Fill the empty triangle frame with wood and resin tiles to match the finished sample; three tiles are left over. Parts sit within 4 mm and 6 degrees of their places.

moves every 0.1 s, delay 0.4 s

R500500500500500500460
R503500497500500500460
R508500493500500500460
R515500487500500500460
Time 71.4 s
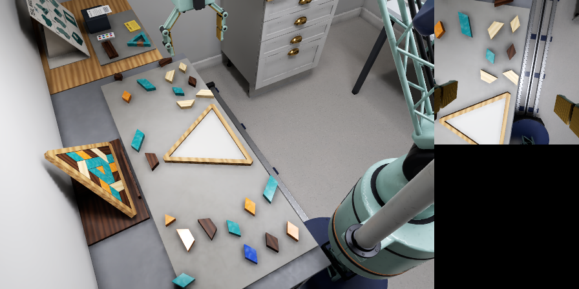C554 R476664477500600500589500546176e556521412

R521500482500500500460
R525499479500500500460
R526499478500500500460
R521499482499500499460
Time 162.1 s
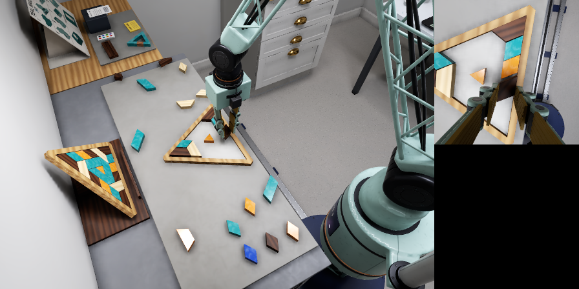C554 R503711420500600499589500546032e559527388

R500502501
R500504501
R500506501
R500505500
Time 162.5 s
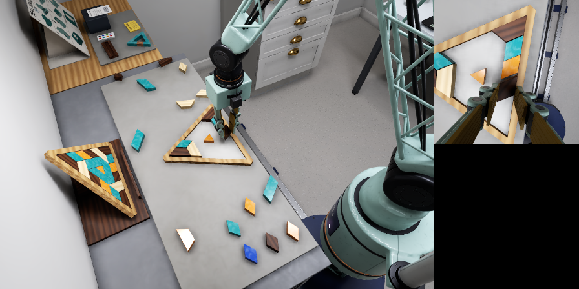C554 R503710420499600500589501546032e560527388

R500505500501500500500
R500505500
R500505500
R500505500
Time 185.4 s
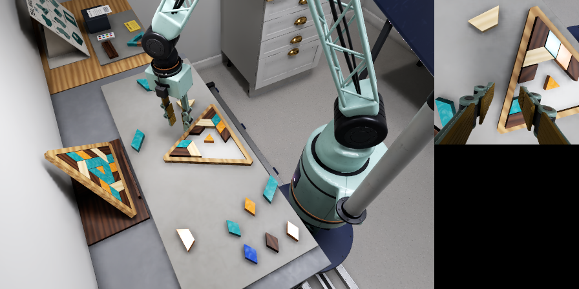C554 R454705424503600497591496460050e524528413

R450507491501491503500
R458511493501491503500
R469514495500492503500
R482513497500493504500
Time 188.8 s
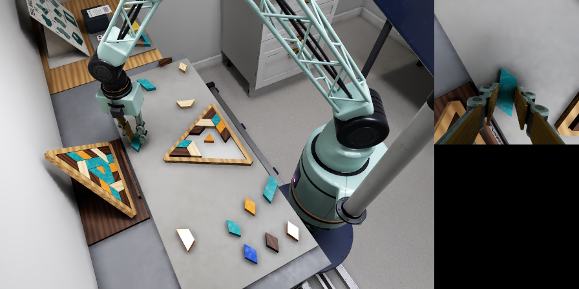C554 R419718418500600500599500486032e497546409

R510479500500503500500
R520477501500506500500
R532480501500507500500
R540485500500508499500
R544490500500508498500
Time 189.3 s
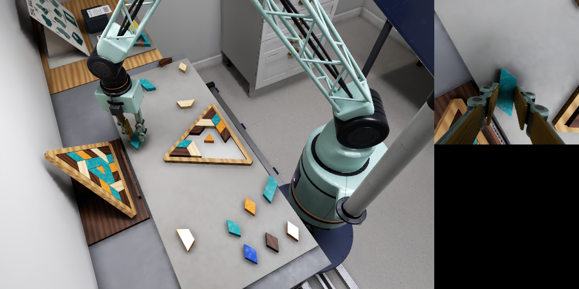C554 R420713418500600500599500484032e501543409

R545492501500507498500
R545496501500507498500
R546498500500508498500
R546499501500508498500
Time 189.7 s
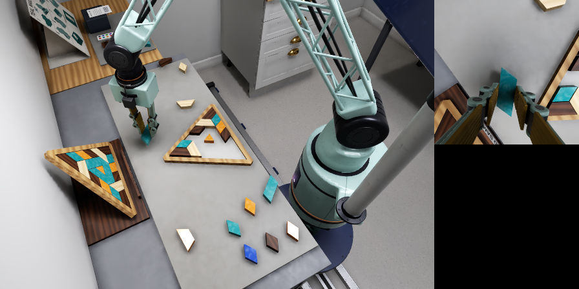C554 R434707418498600500597502474032e512535408

R546499501499508498500
R545502501499507498500
R544505500500507498500
R539508500500508498500
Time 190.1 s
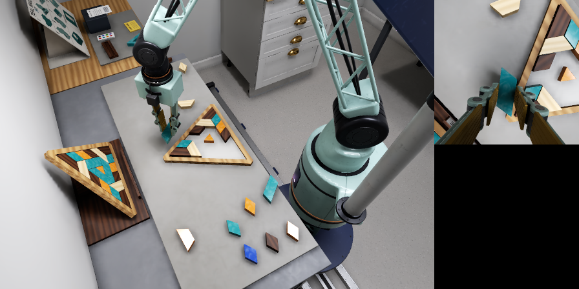C554 R456705419498600501593502462032e528526408

R532510501500507498500
R518511501500506498500
R507509500500504498500
R501506500500502498500
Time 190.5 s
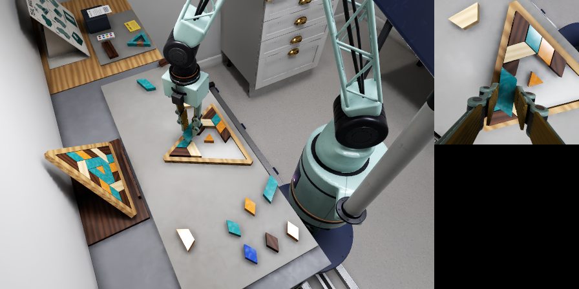C554 R474707419498600500588502452032e537521409

hold
hold
hold
R500501499
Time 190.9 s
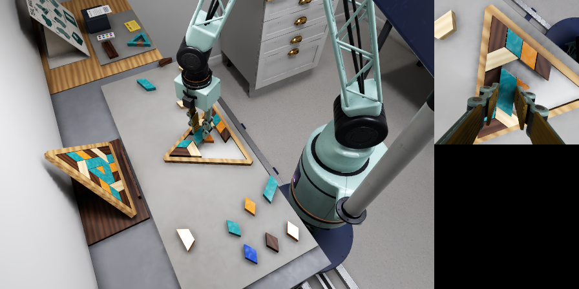C554 R479711419500600500584500446032e535522409

R500503499
R500504500
R500504500
R500505500
R500505500
R500505500
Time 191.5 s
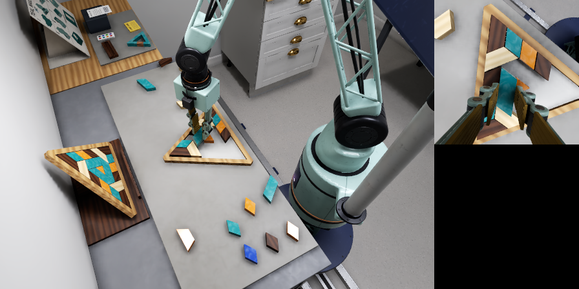C554 R479712419500600500584500446032e534523410

R500504500
R500503500
hold
hold
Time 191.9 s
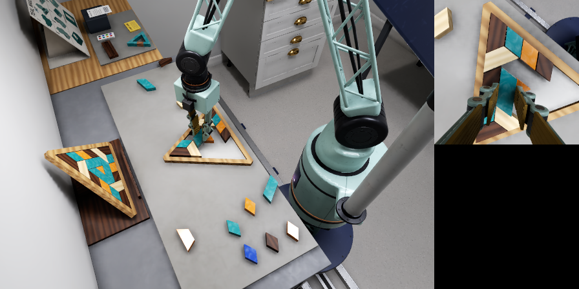C554 R479714419500600500584500446032e532524410

R500500500500500500510
R500500500500500500504
hold
hold
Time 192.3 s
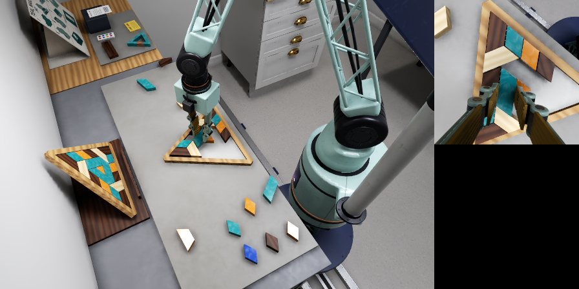C554 R479715419500600500584500446032e531524410

hold
hold
hold
hold
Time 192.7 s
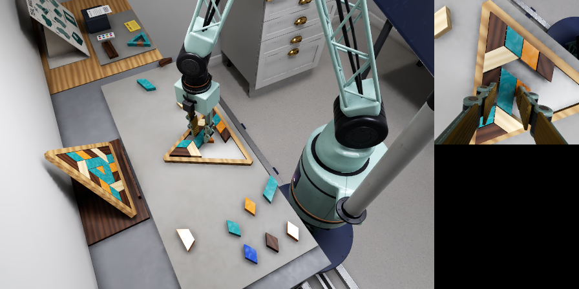C554 R479715419500600500584500446038e531524410

R500494500
R499487502500499500513
R493482509500493500500
R484481518500487500500
R476485528500484499500
R471489535500483500500
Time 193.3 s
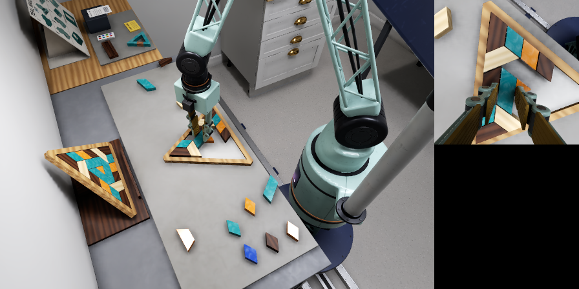C554 R479712419500600500585500447037e534523410

R468493538501483500500
R468494538501483500500
R467497538501484500500
R467499539502484501500
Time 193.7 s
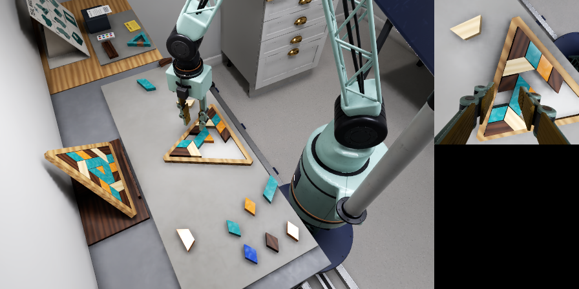C554 R470705430500600499594500467049e535523415

R467499539502483501500
R468499539502483501500
R467500539502483501500
R467501538502484502500
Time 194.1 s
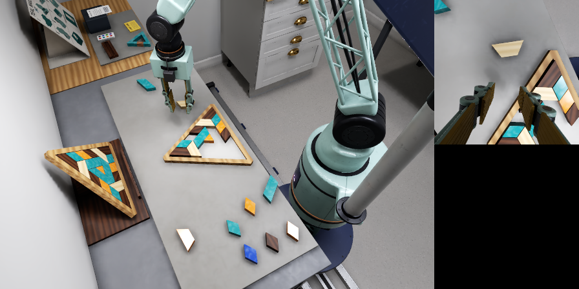C554 R458703444501600498599499488049e529527421

R467502538501484502500
R468503539501483502500
R468504539502483501500
R468505538502484501500
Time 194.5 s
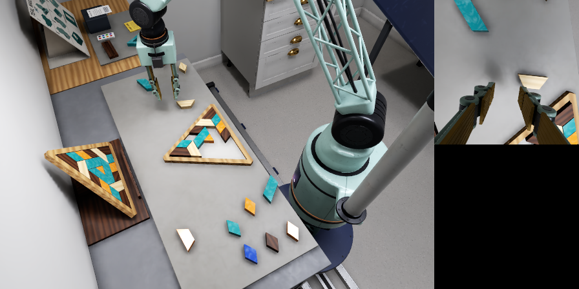C554 R444703460501600499599499514049e520533430

R467506538502484502500
R468508538502483502500
R473510532502483502500
R479512524501484502500
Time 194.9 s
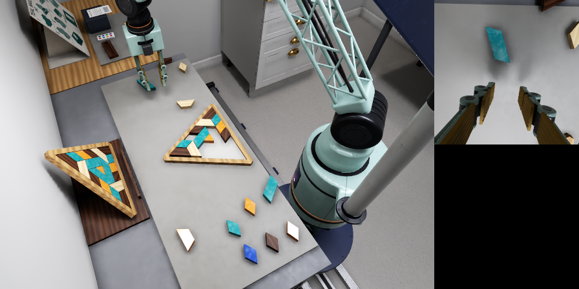C554 R428704479502600498591499541049e509544441

R488512514501487502500
R494510507502491502500
R499506501502495502500
hold
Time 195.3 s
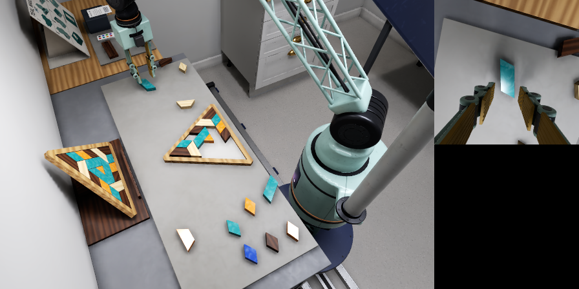C554 R417707491501600499580500560049e502552448

hold
hold
R500508500
R501515500
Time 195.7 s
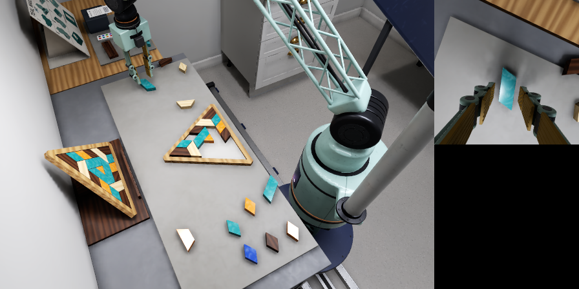C554 R415711494500600499572500569049e499556451

R501518500500499500500
R502513500
R501509500
R500505500
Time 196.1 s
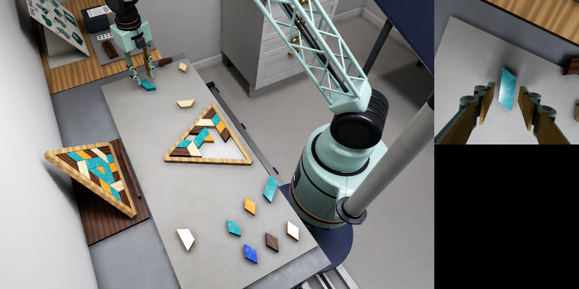C554 R415713494500600500572500569049e499556451

R500502500
hold
R500500500500500500473
hold
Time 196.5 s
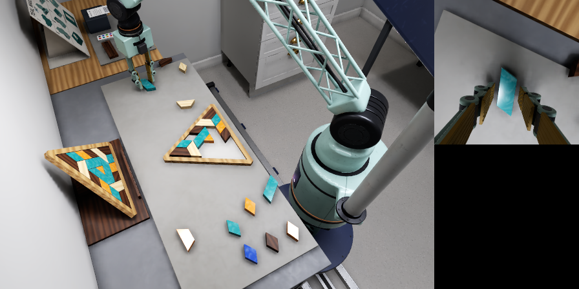C554 R416718494500600500572500570049e497558452

hold
hold
hold
hold
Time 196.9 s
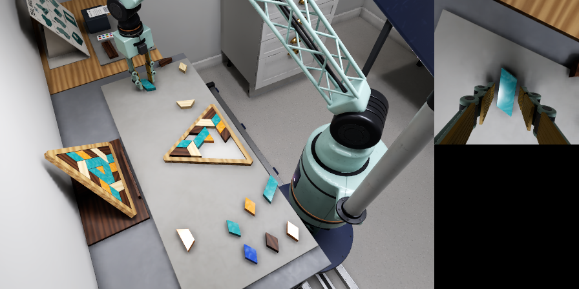C554 R416718494499600500572500570045e497558452

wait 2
R500494500
R501487499
R508481492500502500500
R516479485500503499500
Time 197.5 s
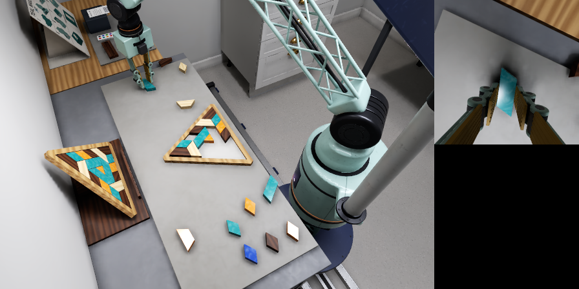C554 R416718494499600500572500570032e497558452

R526481475500504499500
R534486468500504499500
R538490464499503499500
R539492463499503498500
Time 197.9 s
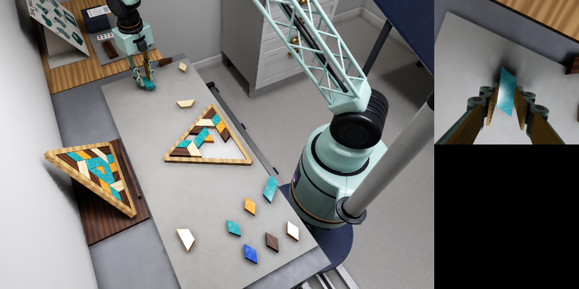C554 R417714492499600500572501569032e499555450

R539494464498504498500
R539495463498504498500
R539496464498503498500
R538498464499503498500
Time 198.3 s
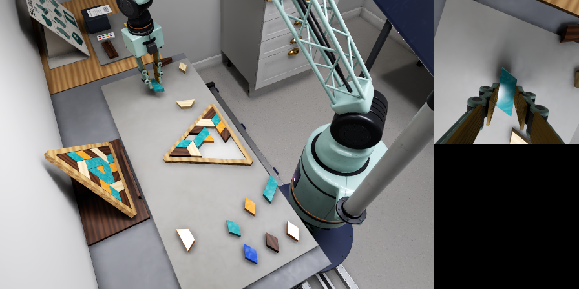C554 R432707478498600501576501565032e513540439

R539498464499504498500
R539498463498504498500
R539499464498504498500
R539500464498503498500
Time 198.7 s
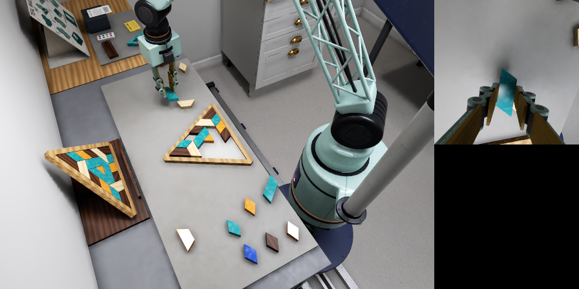C554 R449705463498600501580501560032e524531430

R539501463498503498500
R538502463498503498500
R538504464498504498500
R537505465498504499500
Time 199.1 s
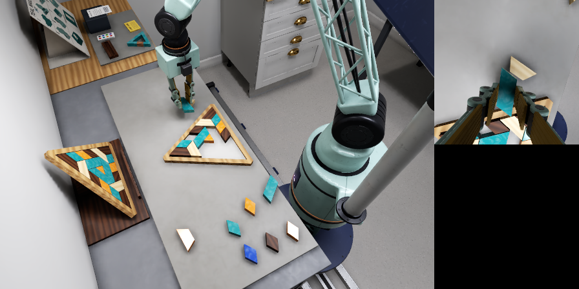C554 R466705447498600502583501555032e535524421

R532507470498504499500
R525508477498503498500
R514509487498503498500
R505509495
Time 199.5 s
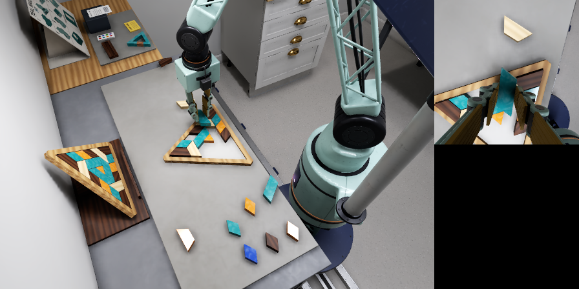C554 R483706431498600502586500551032e543519413

R500506499499501499500
hold
hold
hold
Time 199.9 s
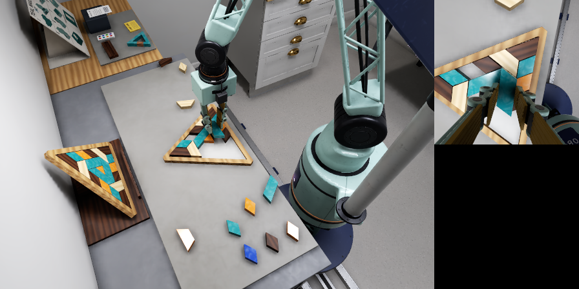C554 R492709423499600501589501546032e543519411

R500500500
hold
R500501500
R500503500
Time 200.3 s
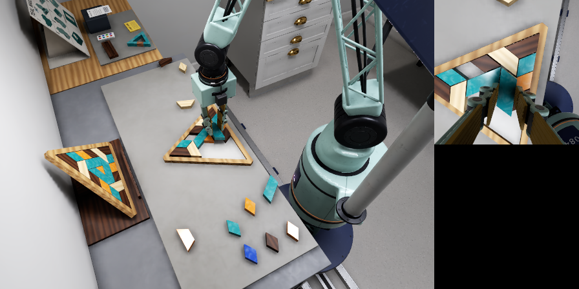C554 R492710423500600500589500546032e542519411

R500504500
R500505500
R500505499
R500505500
R500504500
R500504500
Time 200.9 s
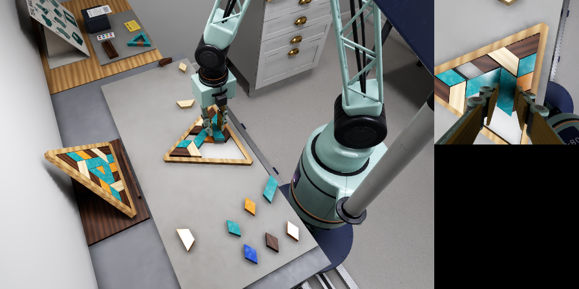C554 R492711423500600500589500546032e541520411

R500504500
hold
R500501501
hold
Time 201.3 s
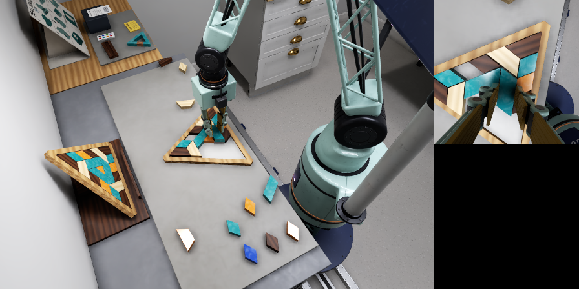C554 R492714423500600500589500546032e538521412

R500500500500500500510
R500500500500500500504
hold
hold
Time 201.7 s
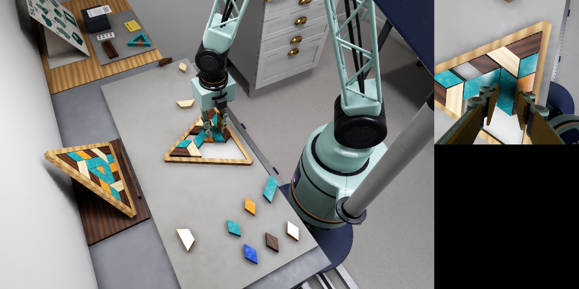C554 R492715423500600500589500546032e537522412

R500500500
hold
hold
hold
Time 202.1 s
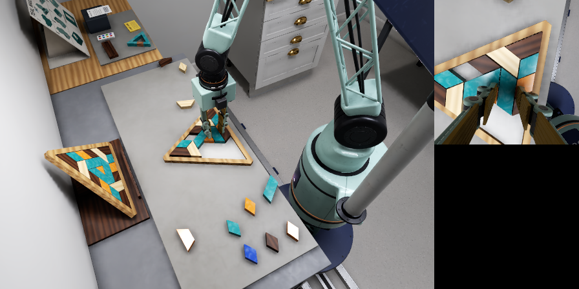C554 R492715423500600500589500546037e537522412

hold
R500494500
R499487502500501500513
R495482510499505500500
R488483522498509499500
R480486535497511499500
